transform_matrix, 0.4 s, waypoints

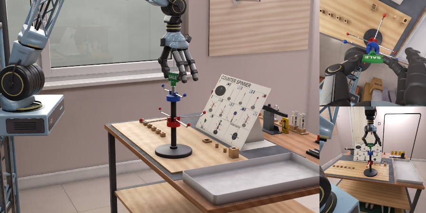R 644 148 349, -1 0 -100, 65 -76 -1, 52, tips 0 -39 176, 30 97 176, 0 36 178, -30 95 176. Base. Camera 564 -1870 702, 1 97 -24, 100 -1 -1
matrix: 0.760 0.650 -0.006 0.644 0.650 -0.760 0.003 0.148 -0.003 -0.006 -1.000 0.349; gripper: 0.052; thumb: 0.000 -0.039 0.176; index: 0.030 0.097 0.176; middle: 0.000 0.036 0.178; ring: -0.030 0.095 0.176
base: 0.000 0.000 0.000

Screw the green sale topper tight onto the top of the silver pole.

matrix: 0.891 0.454 -0.005 0.644 0.454 -0.891 0.002 0.148 -0.004 -0.004 -1.000 0.348; gripper: 0.053; thumb: 0.000 -0.040 0.176; index: 0.030 0.096 0.176; middle: 0.000 0.037 0.178; ring: -0.030 0.094 0.177
